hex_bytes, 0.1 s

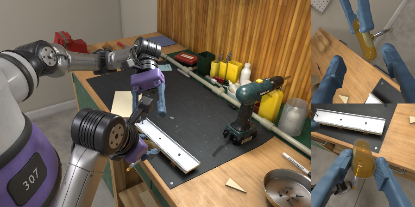R -26 442 483, 33 72 61, 62 32 -72, 31. L -18 418 584, 5 47 -88, -92 36 14, 55. Camera 1513, 0 55 83, 100 0 0

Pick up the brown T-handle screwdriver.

8237BC7AC7D47F568ACB08AD7EB7897617B47F173E
